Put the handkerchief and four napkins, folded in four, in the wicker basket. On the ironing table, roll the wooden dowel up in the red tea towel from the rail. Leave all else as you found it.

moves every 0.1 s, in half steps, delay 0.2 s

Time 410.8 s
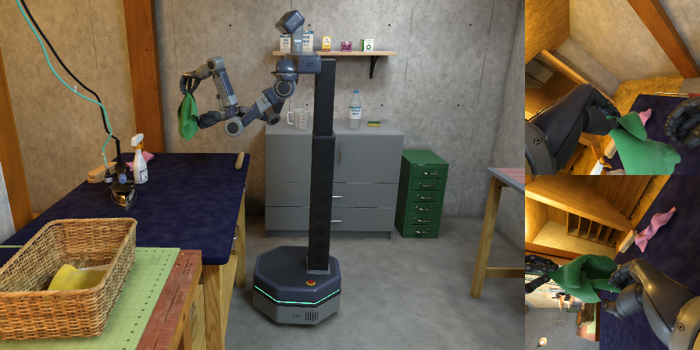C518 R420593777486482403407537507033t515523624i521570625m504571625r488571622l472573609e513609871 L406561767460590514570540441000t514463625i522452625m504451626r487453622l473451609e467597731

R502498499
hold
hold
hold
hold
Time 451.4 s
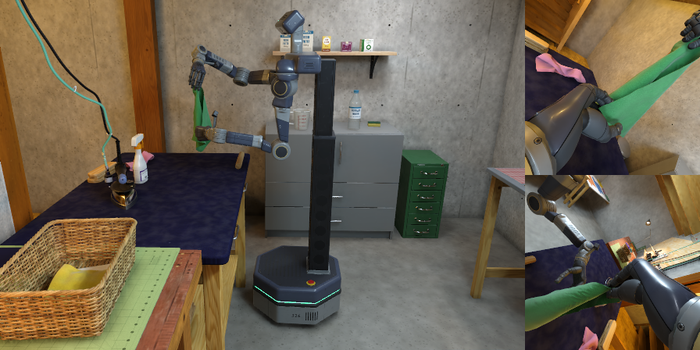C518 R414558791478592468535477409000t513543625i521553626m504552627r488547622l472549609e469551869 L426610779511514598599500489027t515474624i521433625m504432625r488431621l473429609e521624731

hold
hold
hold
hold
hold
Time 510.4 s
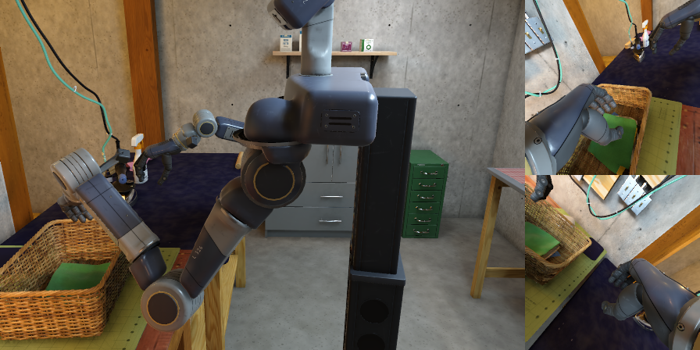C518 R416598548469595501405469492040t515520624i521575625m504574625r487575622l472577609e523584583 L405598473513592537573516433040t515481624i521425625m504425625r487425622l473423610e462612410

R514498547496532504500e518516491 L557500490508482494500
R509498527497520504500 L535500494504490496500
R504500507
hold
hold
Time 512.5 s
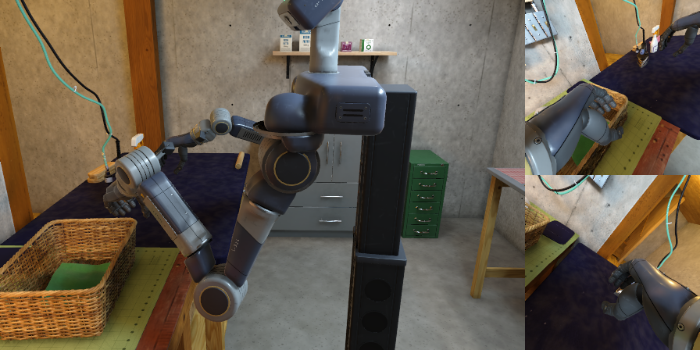C518 R423598578466594504407465511040t515520624i521575625m504574625r487575622l472577609e532588608 L423598491511589543583516447040t515481624i521425625m504425625r487425622l473423610e483617435

B493439512
B493440512
B493442512
B494445511
B494450510
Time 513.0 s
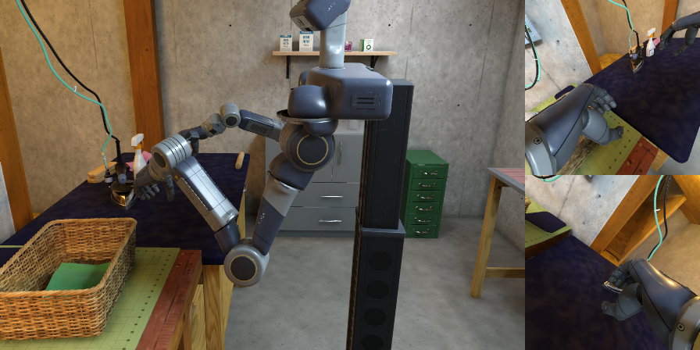C518 R427598603465594502406465507040t515520624i521575625m504574625r487575622l472577609e535588634 L432598516509590544585516450040t515481624i521425625m504425625r487425622l473423610e493617459

B494456509
B495463508
B497470506
B498479504
B498488502
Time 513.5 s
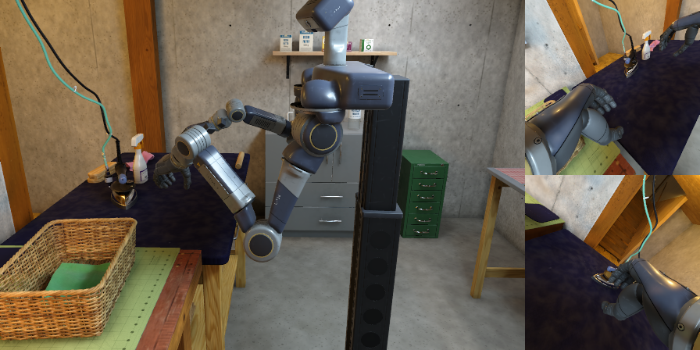C518 R431598625465594501406465503040t515520624i521575625m504574625r487575622l472577609e536588662 L438598539507590544587516454040t515481624i521425625m504425625r487425622l473423610e502617485

hold
B500497501
B501492502
B500486503
B500481503
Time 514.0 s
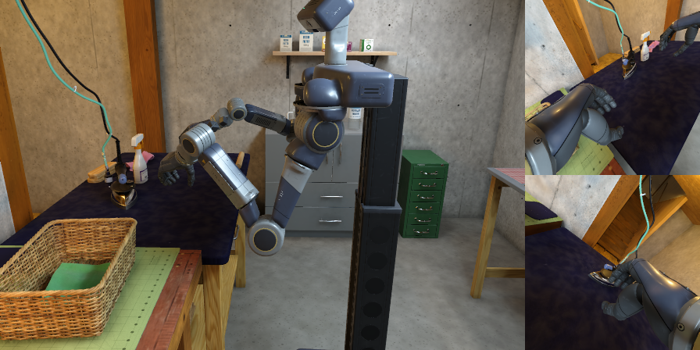C518 R431598628465594501406465502040t515520624i521575625m504574625r487575622l472577609e536588666 L439598542507589544588516455040t515481624i521425625m504425625r487425622l473423610e503617490

B500476504
L504498504500500500500 B501472505
B501468506
B501464507
B501460508
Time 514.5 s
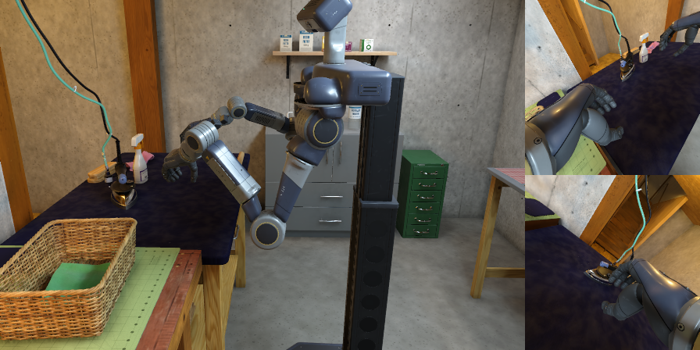C518 R430598640465594500406465501040t515520624i521575625m504574625r487575622l472577609e535588680 L440598554506589544588516456040t515481624i521425625m504425625r487425622l473423610e505617503

B501456509
B501452509
B501448509
B501446510
B502443511
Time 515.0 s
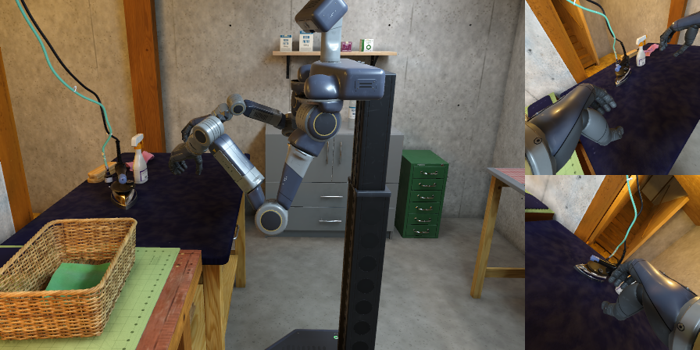C518 R429598657465594499406465498040t515520624i521575625m504574625r487575622l472577609e532588699 L441598571505589545590516459040t515481624i521425625m504425625r487425622l473423610e507617521

B502441511
L500500500 B502439512
B501437512
B501436512
B502435513
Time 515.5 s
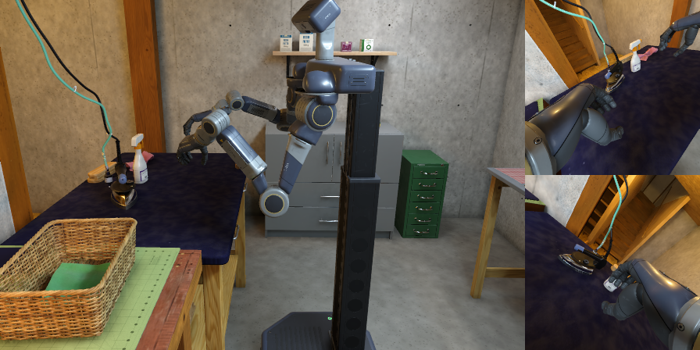C518 R425598687465594498406465494040t515520624i521575625m504574625r487575622l472577609e526588737 L441598602503589545592516463040t515481624i521425625m504425625r487425622l473423610e510617558

B502434513
B502434512
B502434512
B502434513
B502435513
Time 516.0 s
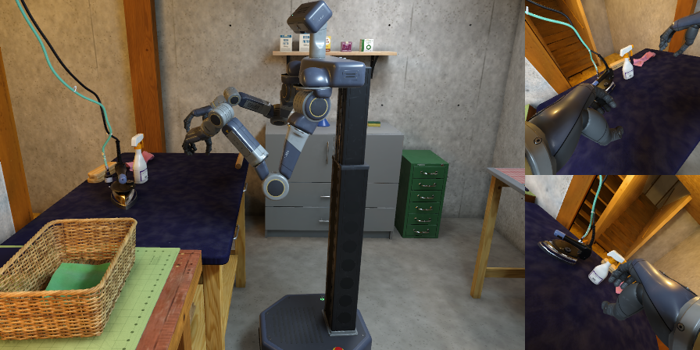C518 R420598718466594496407465489040t515520624i521575625m504574625r487575622l472577609e518588772 L440598633501589545593516467040t515481624i521425625m504425625r487425622l473423610e511617592

B502437512
B501438511
B501440511
B502443511
B502445511
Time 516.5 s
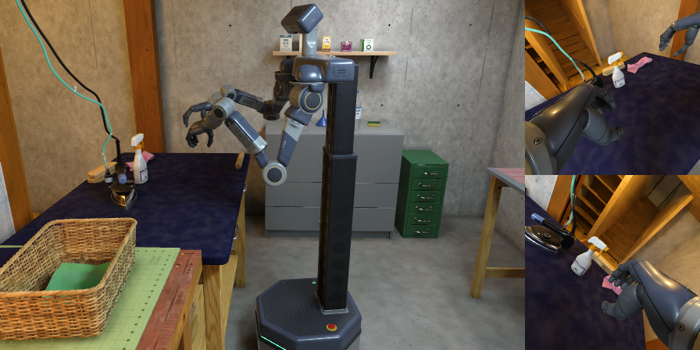C518 R414598744466594494407465485040t515520624i521575625m504574625r487575622l472577609e511588799 L438598661499589545595516472040t515481624i521425625m504425625r487425622l473423610e510617619

B501448510
B501451509
B501455509
B501458508
B501462507
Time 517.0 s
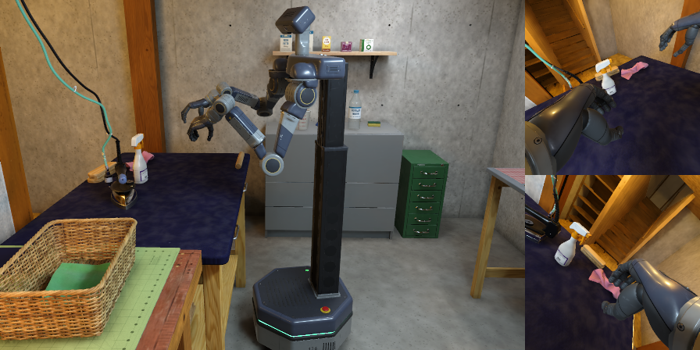C518 R406598770466594493408465481040t515520624i521575625m504574625r487575622l472577609e500588832 L434598688497589545596516476040t515481624i521425625m504425625r487425622l473423610e508617652

B501467506
B501471506
B500476505
B500480504
B500485503
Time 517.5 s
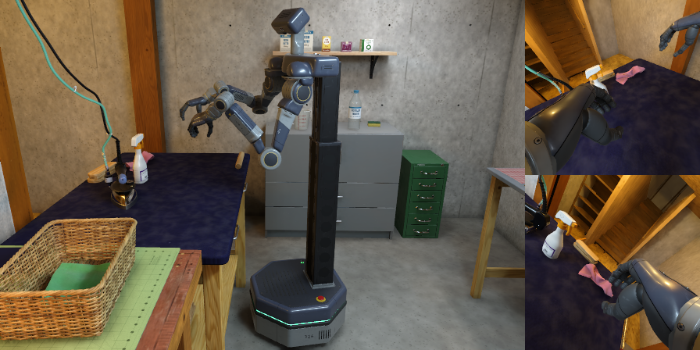C518 R401598785466594492409465479040t515520624i521575625m504574625r487575622l472577609e494588848 L431598704496589545596516478040t515481624i521425625m504425625r487425622l473423610e507617669

B500490502
B500495501
hold
hold
hold
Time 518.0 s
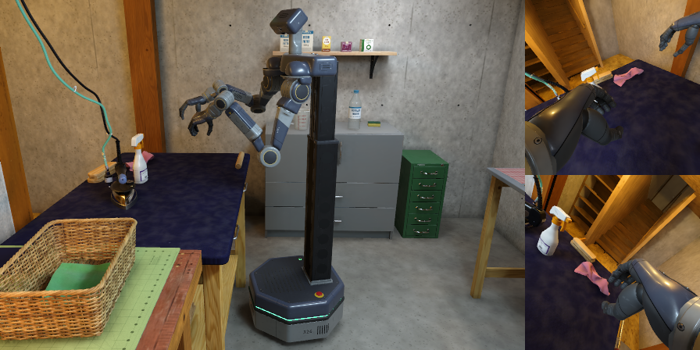C518 R400598790466594492409465478040t515520624i521575625m504574625r487575622l472577609e493588853 L431598709495589544597516479040t515481624i521425625m504425625r487425622l473423610e506617673

hold
hold
hold
hold
hold
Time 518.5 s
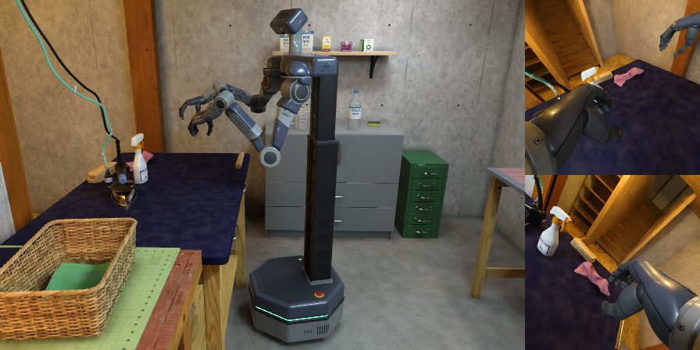C518 R400598790466594492409465478040t515520624i521575625m504574625r487575622l472577609e493588852 L431598709495589545597516479040t515481624i521425625m504425625r487425622l473423610e506617673

R478518486501502497500
R453538476502502495500t500499500m500501500
R442548473502502495500
R442546473502502495500i500501500r500501500l500501500
R444544472500502496500e450498471
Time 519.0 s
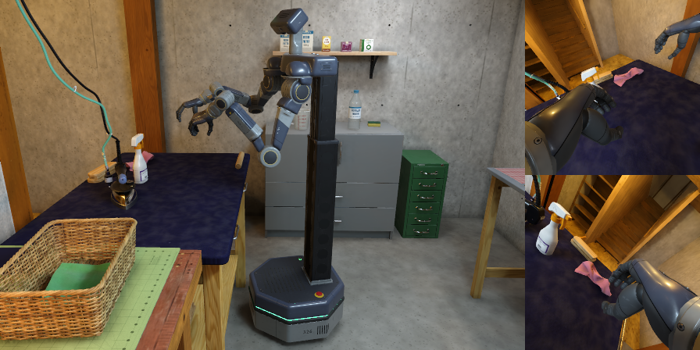C518 R393604787469595493408468478041t515519624i521575625m504575625r487575622l472577609e485589848 L431598709495589545597516479040t515481624i521425625m504425625r487425622l473423610e506617673

R446544473500504496500t501499500e451496468
R447544475502504495500
R445542474502502495500m500501500l500501500
R443544475502502495500
R445544474500502496500t500499500i500501500r500501500
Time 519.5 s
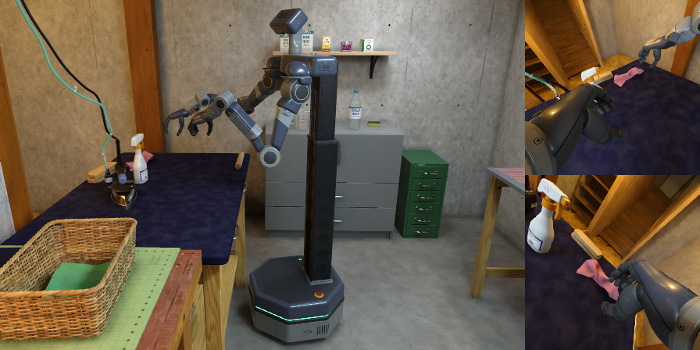C518 R377617780475597495405474481042t515518624i521575625m504575625r487576622l472578609e471589839 L431598709495589545597516479040t515481624i521425625m504425625r487425622l473423610e506617673

R445544474501502497500e453488454
R448540476503504496500
R471522486
R493504495
hold
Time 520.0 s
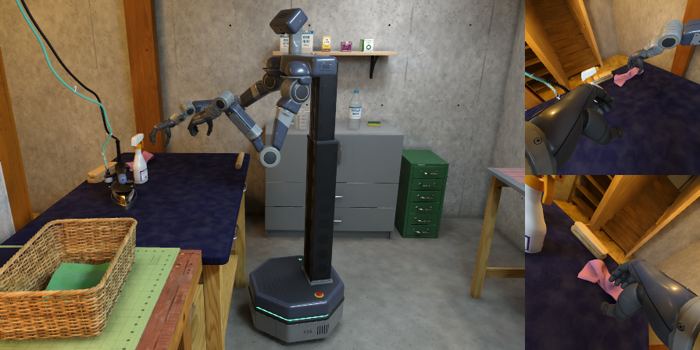C518 R362630773480598497404480482044t515518624i521576625m504576625r487577622l472579609e460586827 L431598709495589545597516479040t515481624i521425625m504425625r487425622l473423610e506617673

hold
R484500486500500496500r500498500l500498500
R464500468502502490500t500505500i500498500m500498500r500496500l500497500
R456496459502504490500t500503500i500497500m500497500
R458498460502504490500t500503500i500498500m500499500r500496500l500496500
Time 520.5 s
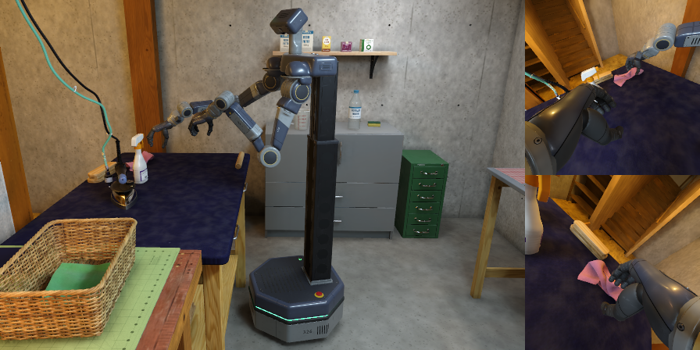C518 R359630771482598497403482483044t515517624i521576625m504576625r487576622l472578609e455583822 L431598709495589545597516479040t515481624i521425625m504425625r487425622l473423610e506617673

R460496464502502490500t500507499i500496499m500497499
R464496467501502493500t500500501i500499500m500499500
R480496478501502497500t500504500i500497500m500498500
Rt500499501m500498501
Rt500504499m500499500
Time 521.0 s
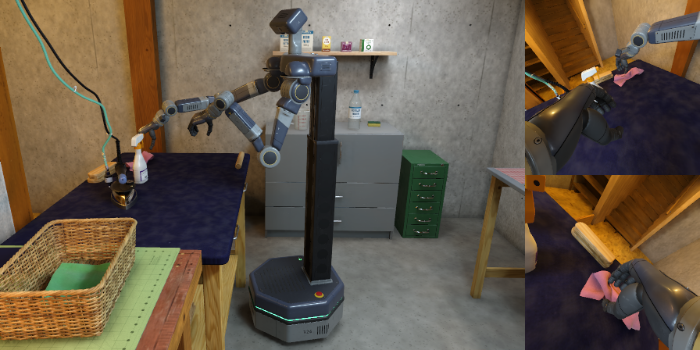C518 R347630761491600498402491485035t515523624i521572625m504573625r487571622l472573609e446576804 L431598708495589545597516479040t515481624i521425625m504425625r487425622l473423610e506617673

R504498503500500500500t500499500m500499500
hold
hold
hold
hold
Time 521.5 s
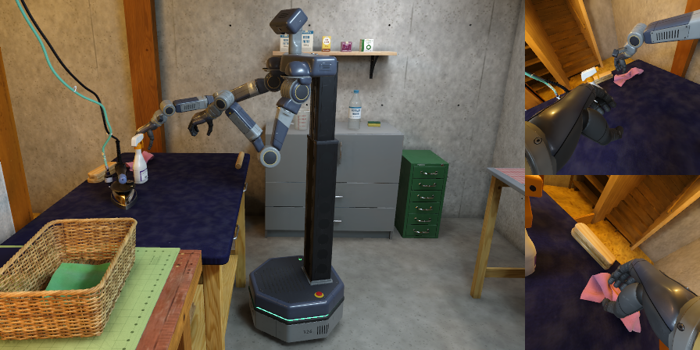C518 R347630761492600499401492485033t515523624i521570625m504571625r487571622l472573609e446576804 L431598709495589545597516479040t515481624i521425625m504425625r487425622l473423610e506617673

R503502501 L503504501
R503516501e498512496 L503516501e497516499
R504532500e498530496 L503532501e497534499
R503542501e499542494 L502544499e500542500
R502546499e498542492 L502548499e505542502
R504544498e499540494 L502544499e503540501
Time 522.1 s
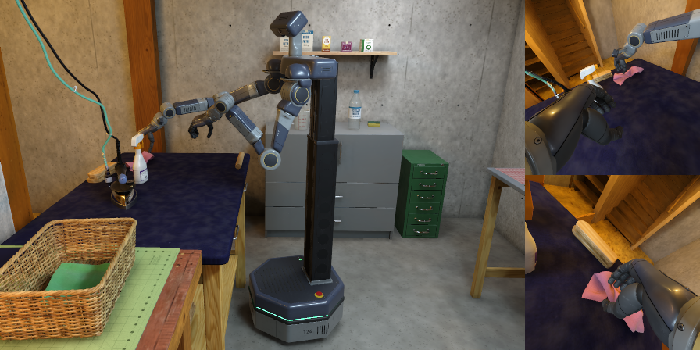C518 R347635761491600499401491485033t515523624i521570625m504571625r487571622l472573609e446582804 L431604709495589545597516479040t515481624i521425625m504425625r487425622l473423610e507624674

R504534500e498538496 L503534501e495536498
R503520501e497530499 L503520501e487530495
R503504501
hold
hold
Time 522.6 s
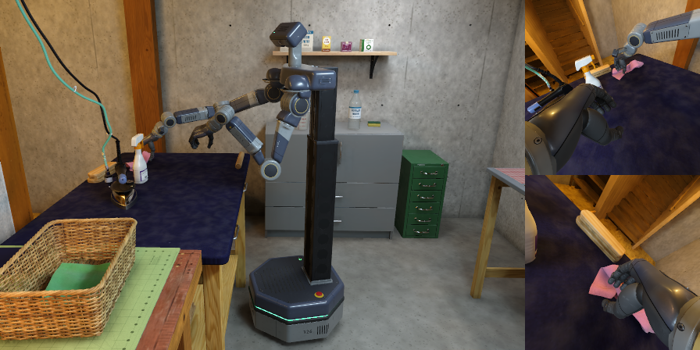C518 R347645761491600499401491485033t515523624i521570625m504571625r487571622l472573609e446590804 L431614709495589545597516479040t515481624i521425625m504425625r487425622l473423610e506633673

hold
hold
R496512497 L502500499
R493524495
R490528494
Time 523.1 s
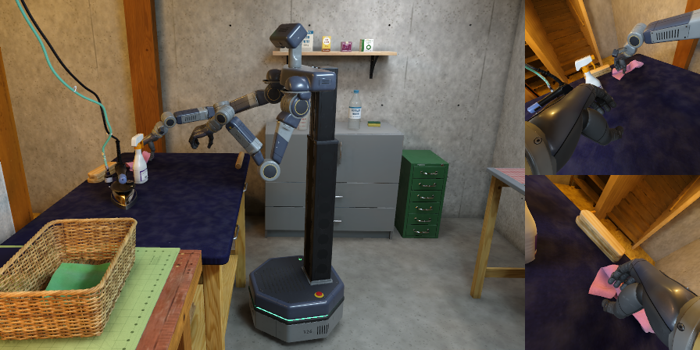C518 R347645761491600499401491485033t515523624i521570625m504571625r487571622l472573609e446590803 L431613709495589545597516479040t515481624i521425625m504425625r487425622l473423610e506632673

R491528495
R491526495
R491524495
R496514497
hold
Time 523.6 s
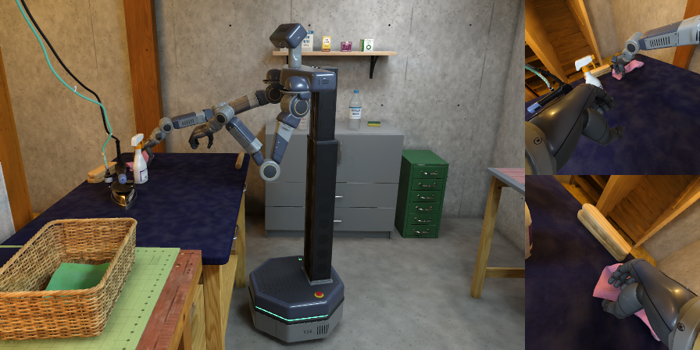C518 R343653759492600499401492485033t515523624i521570625m504571625r487571622l472573609e445590792 L431613709495589545597516479040t515481624i521425625m504425625r487425622l473423610e506632673

hold
hold
hold
hold
R506498499
